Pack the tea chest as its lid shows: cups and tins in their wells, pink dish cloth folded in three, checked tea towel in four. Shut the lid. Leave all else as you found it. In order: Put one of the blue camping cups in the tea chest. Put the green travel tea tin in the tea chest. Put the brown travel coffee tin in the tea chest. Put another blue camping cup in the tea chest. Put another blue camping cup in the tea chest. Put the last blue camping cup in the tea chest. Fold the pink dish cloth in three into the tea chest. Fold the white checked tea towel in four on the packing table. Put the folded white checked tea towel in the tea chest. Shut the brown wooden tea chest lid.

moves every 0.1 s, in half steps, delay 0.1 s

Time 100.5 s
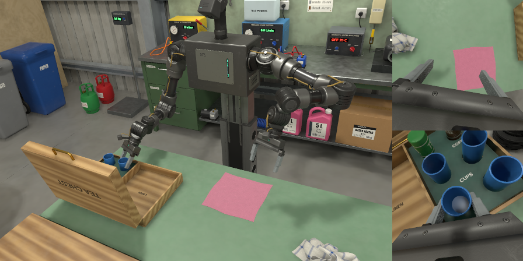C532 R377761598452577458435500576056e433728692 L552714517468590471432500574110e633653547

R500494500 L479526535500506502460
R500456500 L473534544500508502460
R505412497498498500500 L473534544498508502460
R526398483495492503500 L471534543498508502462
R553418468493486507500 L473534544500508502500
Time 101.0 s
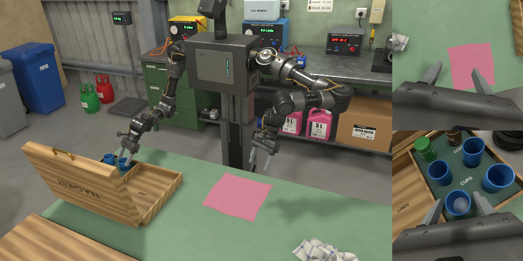C532 R378750598452577457434501575073e434729690 L546721526465590472437500577062e630658546

R580448449488478510500 L473534544500508502500
R594472439484472511500 L473534542500508502500
R605486433482470511500e436472516 L471534543500508502500
R609490434482470511500e442474497 L473534544500508502500
R611490434481470513500 L473534544498508502500
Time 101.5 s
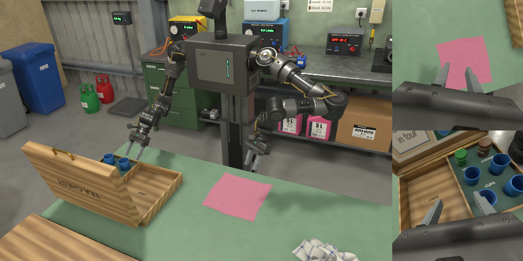C532 R397740586456568441421502562073e425725692 L540728535462589474441499581038e626664546

R613490435481468513500 L475534542498508502500
R611490434481468513500 L473534542500510502500
R609496434484468511500 L473534544500508502500
R604502437490468508500 L473534544500508502500
R600512440497466505500 L473534544498508502500
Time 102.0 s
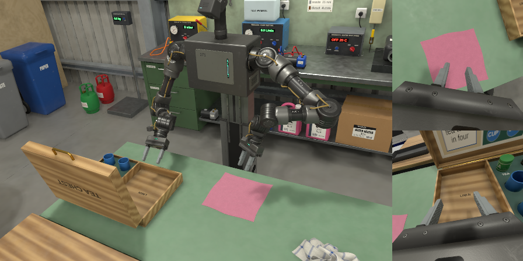C532 R425738569468553422408501538073e425725684 L533737546459588476447499585038e621674546

R595520443507464504500 L473534542498508502500
R593528445516462503500 L473534544500508502500
R586532448520462502500e504492438 L473534544500508502500
R583536449520464502500 L473534544500508502500
R583540449520464502500 L473534544498508502500
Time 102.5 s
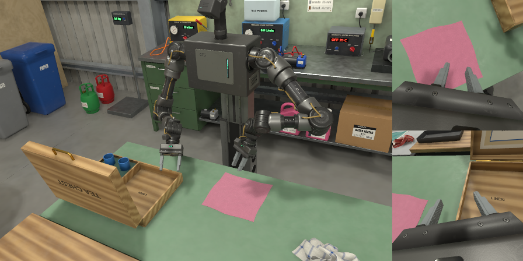C532 R451744554493559419400496505073e430725669 L526747558456587478454500589038e615687550

R585540450522462500500 L473534544498508502500
R585540450522462500500 L473534544500508502500
R583538451520462502500 L473532542500508502500
R583538451520464502500 L473532542500508502500
R583538451520464502500 L473532544500510502500
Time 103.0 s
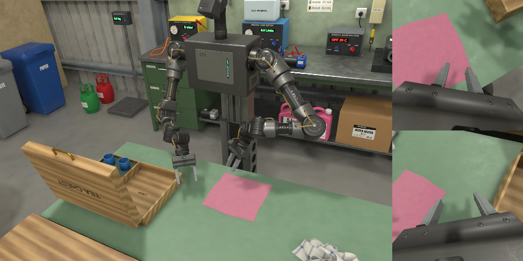C532 R472754541516572432404495473073e441721647 L519755569454586480460500592038e612699558

R581538451520464502500 L473534544500510502500
R576534454520464502500 L474532540498508502500
R551520471514476501500 L484520527
L494506511
L500498502500500502500
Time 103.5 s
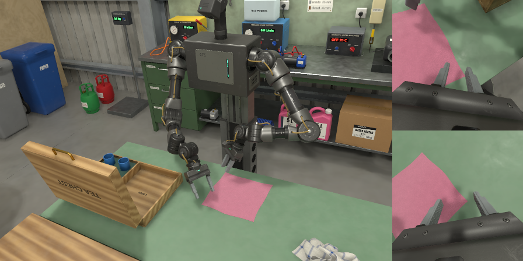C532 R489762531530581450414500448073e450710628 L513763577452586482466500594038e611708567

hold
L500500502
hold
hold
hold
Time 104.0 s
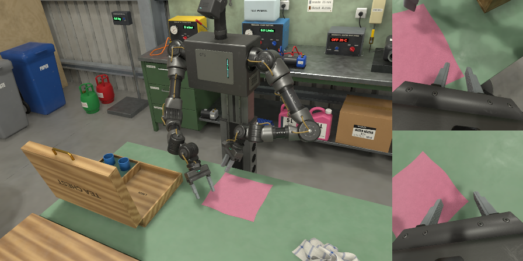C532 R489762531530581450414500448073e450710629 L513762578451586482466500594038e612708568

R502512502500500500463 L500512500
R504526503 L500524498
R505534503 L503532496e511506518
R504532503 L501532496
R504530503 L501532496
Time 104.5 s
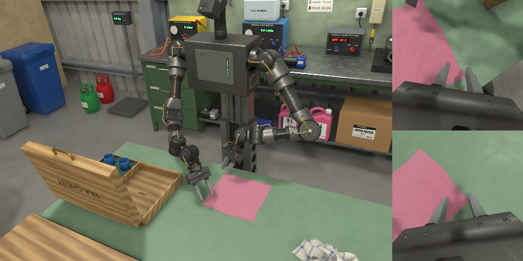C532 R490767531530581450414500448037e451711629 L513767577452586482466500594038e614709571

R502528502 L500528498
R502524500 L500524498
R500524502 L500522498
R500520500 L500520500
R500520502 L502520500
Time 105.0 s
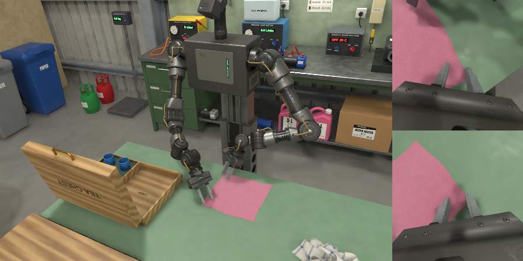C532 R490773532530581450414500448036e452711629 L513773576451586483466500594038e615711574

R500516502 L502518500
hold
hold
R500510502502500500490 L502512500501500496490
R501506504502500500490 L504506499501500496490
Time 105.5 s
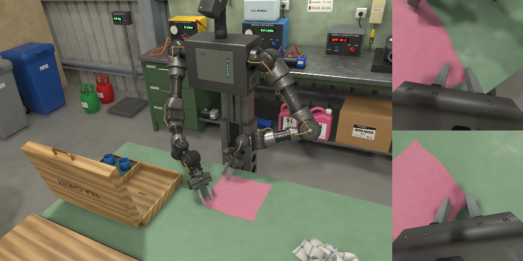C532 R491774532531580449414500448036e452711629 L513774576450585482466500594038e615711575

R503504507502500500490 L507506495501500496490
R502504509502500500490 L507506493500500498490
R503504507502500500490 L507506495500500498490
R501504504502500500490 L504506499500500498491
R500504500502502500492 L502506498500500498491
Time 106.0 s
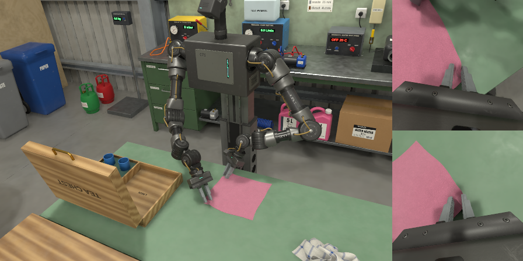C532 R491774533531580449415500448016e452712630 L514774576451585482466500594012e616710574

R498504500502502500492 L502506498500500498495
L502506498500500498495
R498504500500500500495
hold
hold
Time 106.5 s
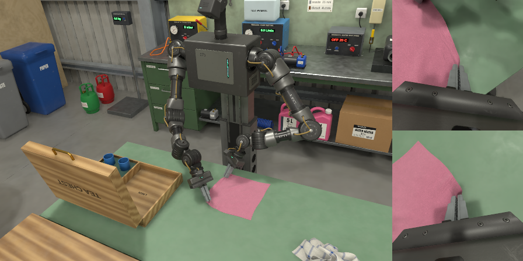C532 R492774533531581449414500448003e452712631 L514774575451585482466500594002e616710574

hold
R495498495 L500498502502502500500
R486462489494506499500 L489464496501510506500
R477420481487510495500 L475424491499518514500
R470394476483514493500 L468396487496522518500
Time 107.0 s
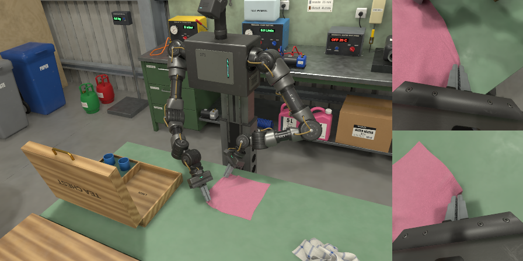C532 R491772533531580449414500449003e451713631 L513771575449584483468500595002e616709573

R468390477481514492500e471502511 L465392489496522520500
R468390475481514492500 L465392489498522520500
R466390475481514492500 L466394487498522520500
R465390473482514490500 L462394484498522520500e480446437
R456392473481514492500 L456398485498522520500
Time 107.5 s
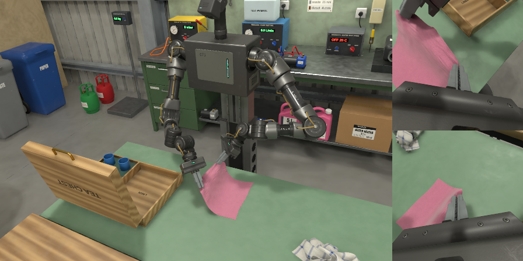C532 R484745528529570434409499459003e445714634 L505745571433574491486500599002e614699559

R448398473483514495500 L448402484498516520500
R438400471487516495500 L440404482498508520500
R430408472491516496500 L435410479500500518500
R423410468492516498500 L429414478500496518500
R417418467494516499500 L423418475500492520500
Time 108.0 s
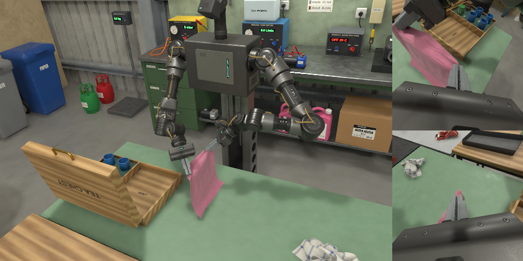C532 R470719521524560423404500471003e440708630 L490718565420560495495501600003e603689545

R414422469494518501500 L419422476500492520500
R412424470494518501500 L419426478500492520500
R410426472494518499500 L417428477498490518500
R405436477494516499500 L412436482498490518500
R400446482494514499500 L407448488498494518500
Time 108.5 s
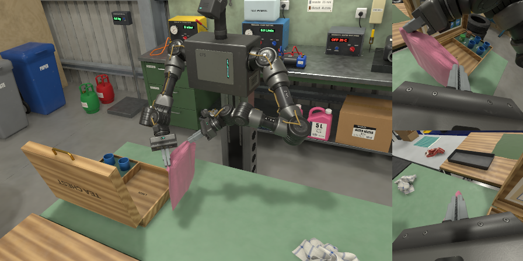C532 R452702514515557419402500482002e434701624 L472702559413548488487501599003e588689541

R400466492 L405468497500500510500
R400478500 L405482506502504502500
R405496508 L407496514502508498500
R404506511500502502500 L409508519500510498500e415496509
R405510514 L410512521500510498500e420496513
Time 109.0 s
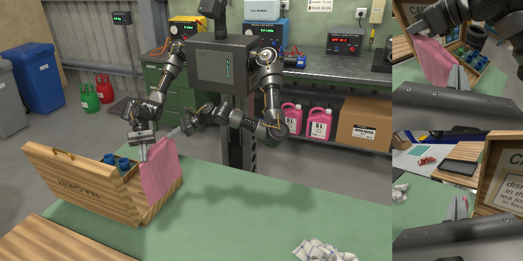C532 R426695513511555417401501488002e421693624 L447694557410542489488500599003e562691542

R414508513 L416510520500508498500
R441506509 L446508516502506498500
R473500503 L478504510
hold
hold
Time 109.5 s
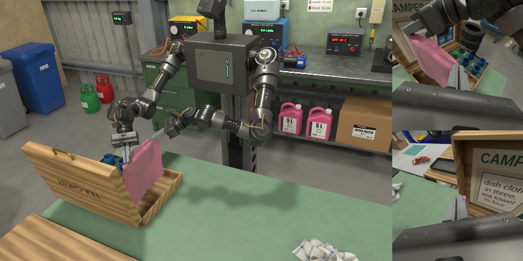C532 R411697516510555417401500488002e415691627 L432696560410543493492500600003e552690544

hold
hold
R494526499498494500500 L497528504501496494500
R496554499498488500500 L497556504500490488500
R491568502498486500500 L492570509501488484500
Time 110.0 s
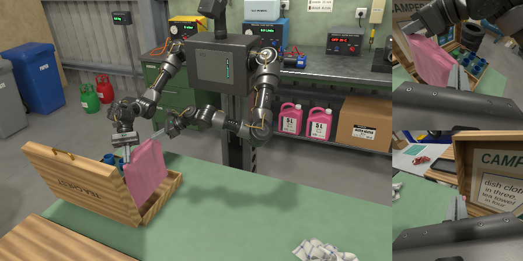C532 R412700516513555418401500485002e415692628 L433699560411545491490500599003e551692546

R482562509498490500500 L483566515503490484500
R468554516500496500500 L471558523503494484500
R457548522504502501500 L460552529503496486500
R452544525504506503500 L455548532503496486500
R452546527504506503500 L455550534503498486500
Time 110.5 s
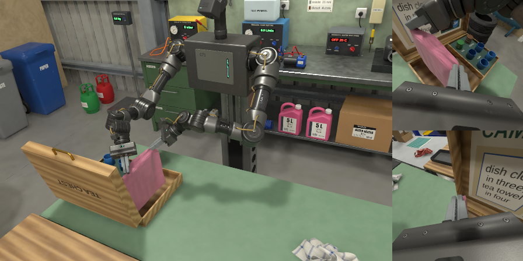C532 R407713519518556419402501479002e412694632 L427713563418555485483500599002e543695550

R452546527504506501500 L455548532503498484500e439494529
R450544525504506501500 L455548532503498486500
R452544525504508501500 L455546532503496486500
R452546525504508501500 L455548532505496487500
R454546526506506501500 L457548530505498485500
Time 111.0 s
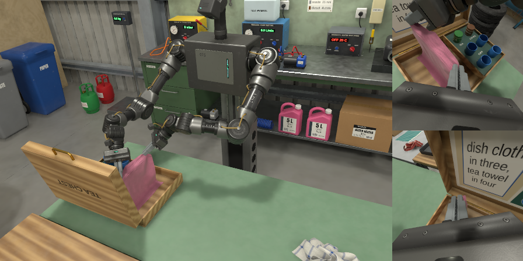C532 R395725525513559421401501484002e409696637 L416725569425564484480501598002e529694558

R461546521505506503500 L466550526503498484500
R493544505509506504500 L496548509503496486500
R529544487514504503500 L530546494502496488500
R550540473516502503500 L553544480504496491500
R555538470516502503500 L558540477504496491500e533516486
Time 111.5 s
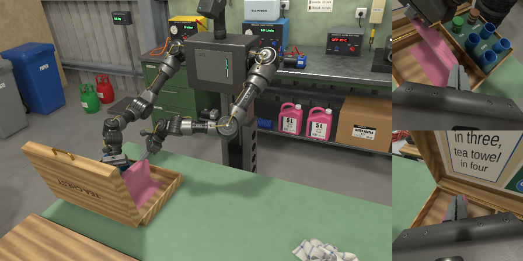C532 R392737528509566426401501488002e410697637 L412737572434574484477501597002e523696565

R555538470516502503500 L556542476504494491500
R552538474514502501500 L551540480504496491500
R550538475514502501500 L553544480504496489500
R550536473514504503500 L555542480504496489500
R554536472516504503500 L555542478502494490500
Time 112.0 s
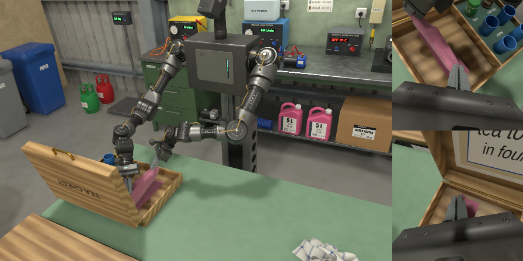C532 R404747522508575434401501489002e417695629 L424746567440578484473500596002e530699562

R550536475514504503500 L551542480502494490500
R525538487510506502500 L528542493504498491500
R496540501506510501500 L499542506
R471536513502512500500 L474540519501502494500
R460532518498514502500 L463538523501502496500
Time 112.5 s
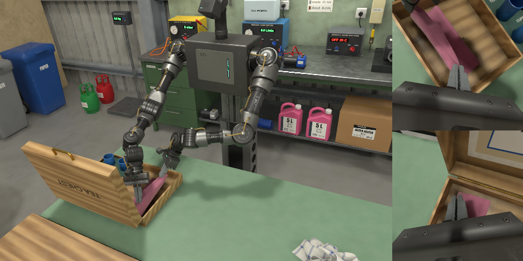C532 R412757519504582443400500494002e424692622 L432757563446583484471500596002e533702563

R455530520496514501500 L458532524500504498500
R457532520496516501500 L460534525500504498500e454490527
R458528518496516501500 L460532525e451486529
R457530520496514501500 L460534525501502496500e450488535
R453532521496514499500 L460534527503504496500e449488541
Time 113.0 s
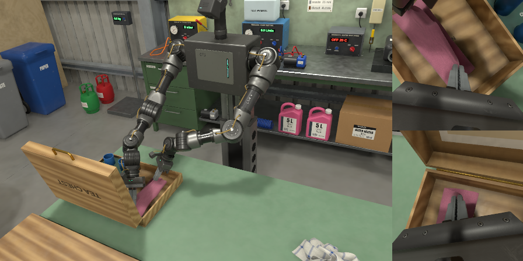C532 R402765524496581441400500506002e423696626 L422765569448584485473501596002e521699570

R457528520496514499500 L462532525
R471516511 L475520515
L492510509
R499498496500502502500
hold
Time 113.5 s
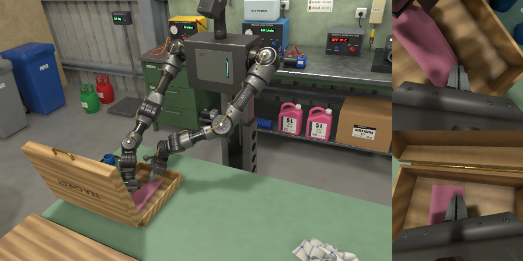C532 R395771528493580440401501513002e422696627 L415770572449585486474500597003e515698576

hold
hold
R498496498498500500534 L501502504500502498532
L502502502
hold
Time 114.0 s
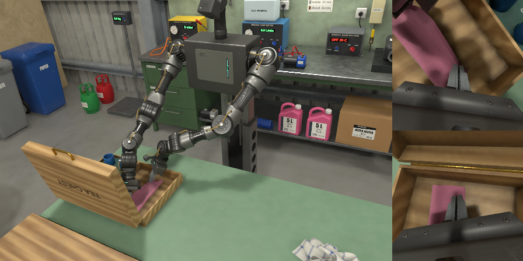C532 R395771528492580441401500514007e422697627 L416770572449585486475500597004e515698576

hold
hold
R496500501 L497498505
R488500500 L492498511
R482498500 L489500514
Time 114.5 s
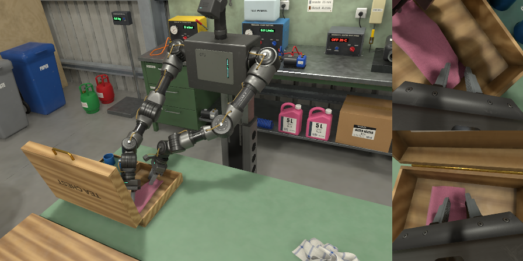C532 R394770527492580440401500514036e421695626 L415770573449585487475500597035e514697577

R480498500 L489500516
R484472501 L491474513
R490434500 L494440509
R498408508e466526550 L504408501
R505396515 L515396495500498500500
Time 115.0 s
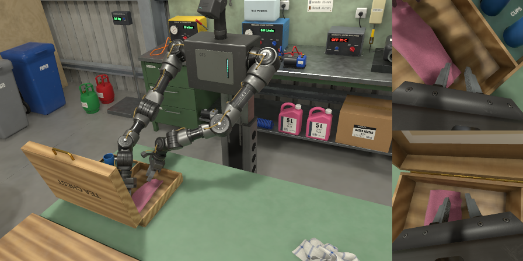C532 R390762527492580440401500514036e417696630 L413763576449585487475500597035e514696575

R514416523496496499500 L544412476500492502500
R517446528494494499500 L574444458497486505500e569522451
R520474533492494500500 L596472446497484505500
R524482535492494500500 L601482443497484505500
R524486542492492500500 L605484441497482505500
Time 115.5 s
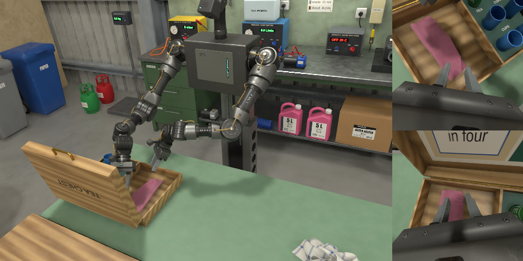C532 R393747533493577437401500511036e414702639 L426747569448583481468501595035e526699566

R523484539492492498500e491526547 L603486443496482507500
R523486539492494498500 L605486443496482507500e598524470
R523486537492494498500 L603488443497484505500e595516472
R523486537492494498500 L603486441497484505500e594510478
R523486539494494501500 L605486441497484505500e598508481
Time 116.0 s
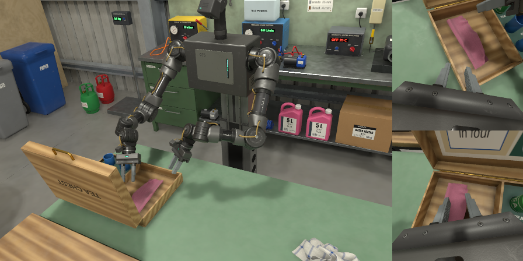C532 R400743544498572431400501505036e413710654 L454742553446579470453501588035e555707558

R523486539494494501500 L605484441497482505500e599502483
R523486539492494500500 L603484443497482505500e601496483
R523486539492492498500 L600490440497482505500e607492487
R523486539492492498500 L598494436496484507500e612488492
R521484537492494498500 L597496434499484506500e609484495
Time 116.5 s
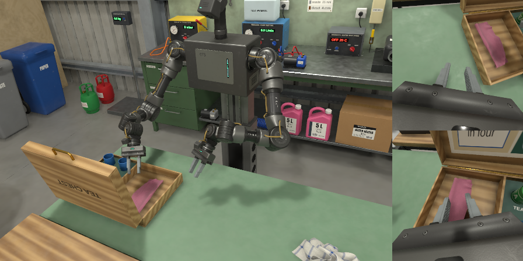C532 R405739554502568427400501499036e413715665 L480739538447575460440501580035e581706554

R523486539492494498500 L598502430500482502500e600480498
R523484539492494500500 L594506427502482500500e586472497
R523486539492494500500 L592512425504482499500e578470497
R523486539492494500500 L589518420505482497500e568468497
R523486539494494499500 L585522419505482495500
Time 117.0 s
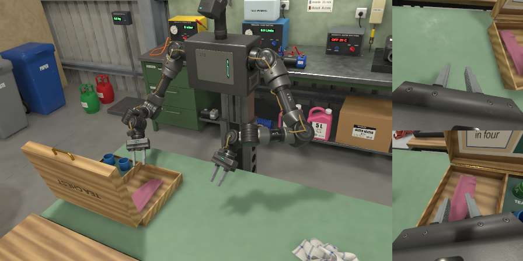C532 R411735564505562422400501494036e414718676 L504740521453575454429499570035e603699553

R523486539494494499500 L583524419505482495500
R523484537492492498500 L583526419507482495500
R523486539492492500500 L581526420507482497500
R521484539492494500500 L583526419505480497500
R523486539492494500500 L583526419505482495500
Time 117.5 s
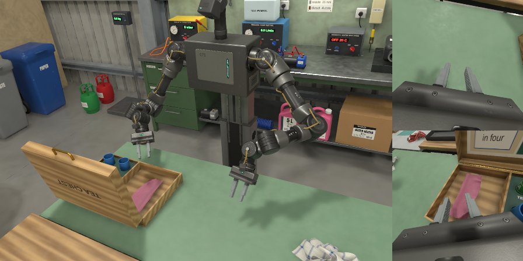C532 R417731574510558419401501488036e415720687 L526747500463579451419498558035e614693554

R523486539492494498500 L583526419505482495500
R523486539492494498500 L583524419507482495500
R521484537492494498500 L581526420507482497500e504480489
R523484539492494500500 L582524418505482497500
R523484539492494500500 L586526417505482495500
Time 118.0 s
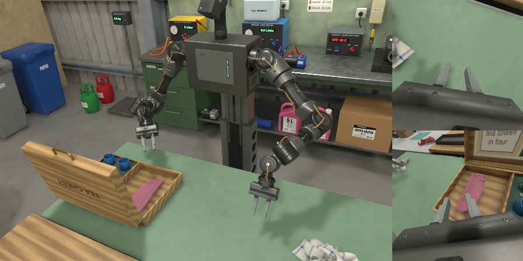C532 R422728583515552416401501483036e416720698 L547753479473583451411498545035e616688551

R517490528 L583524423505482495500
R508496512498496500500 L583524421505482495500
R500500502 L583526419505480495500
L579526420505482495500
L556518442505486497500
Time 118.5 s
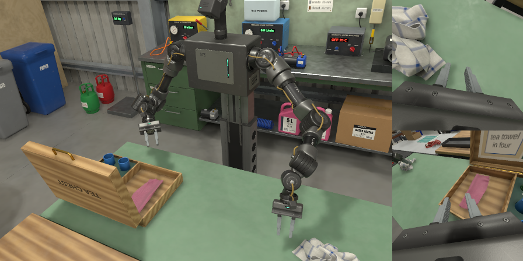C532 R425726588517549415402500480036e417720703 L568760459484586452405499530035e608686545

L528506473
hold
L500498502
hold
hold
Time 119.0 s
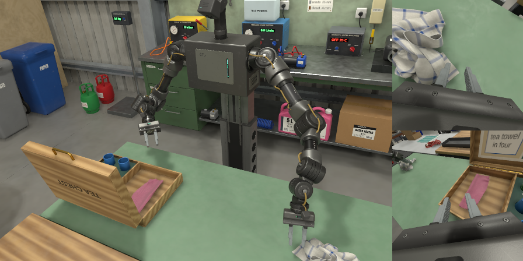C532 R425726588517549415402500480036e417720703 L574761454487587452403500526035e604685543

hold
L498502500
R502500500
hold
hold
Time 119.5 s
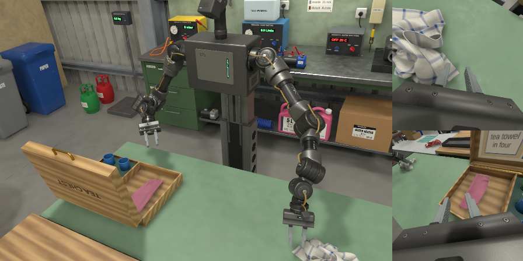C532 R425726588517549415402500480036e417720703 L573762454487587452403500526035e604685543

hold
L496534501
L494564501
L502564500
L515536495
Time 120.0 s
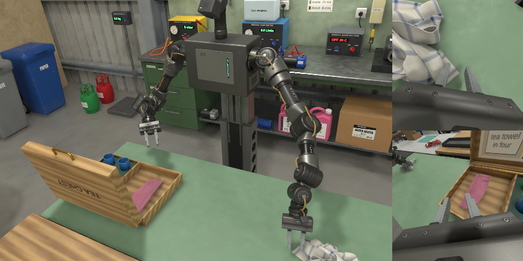C532 R425726588517549415402500480036e417720703 L572770454487587453403500526035e600687543

L519520496
L513516498
hold
L502504500
hold
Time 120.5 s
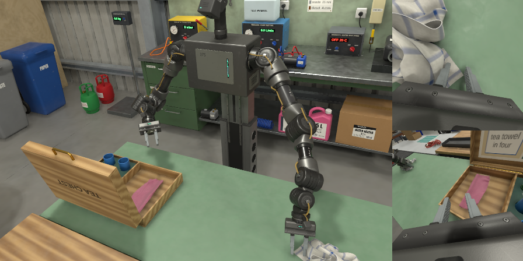C532 R425726588517549415402500480036e417720703 L575774453487587452403500526034e595688542

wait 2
L502504500500500500466
hold
L504504503
L507504504
hold
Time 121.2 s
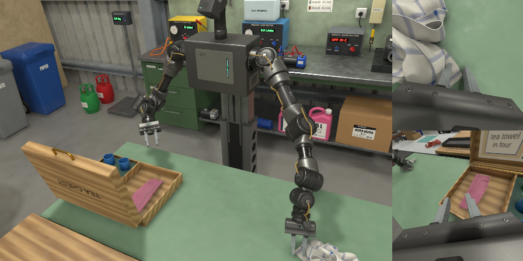C532 R425726588517549415402500480036e417720703 L576774453488587452403501525021e596688542

hold
hold
hold
L500460502
L497414504
L497382504e575456501
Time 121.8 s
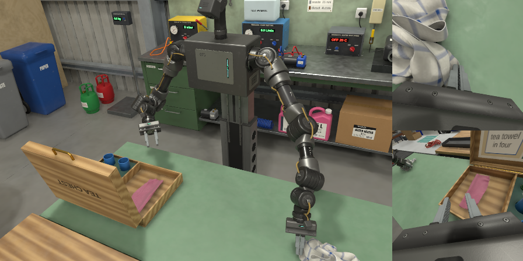C532 R425726588517549415402500480036e417720703 L576769453488587452403500525002e603686544

L489382512500502502500
L478384520491506506500
L466388528479510512500
L456396538473514515500
L450396545470516517500
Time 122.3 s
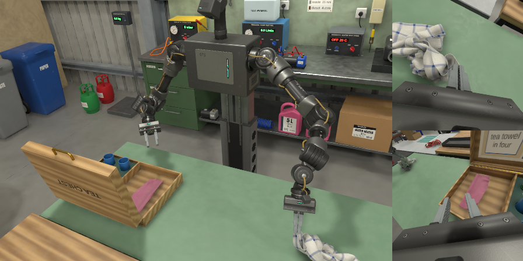C532 R425726588517549415402500480036e417720703 L572744457483583447404499529002e618679547

L445398550470516517500
L443398552470516517500
L441400549470516517500
L444398548470516517500
L445400550470516518500
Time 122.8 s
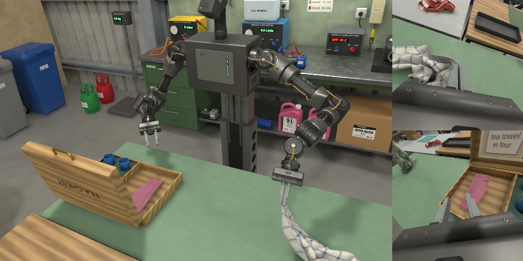C532 R425726588517549415402500480036e417720703 L558716470464561430410496543002e636672557

L445398550470516518500
L445400550470516517500e526476515
L445398550470514517500
L445400550470514517500
L445400552470516517500
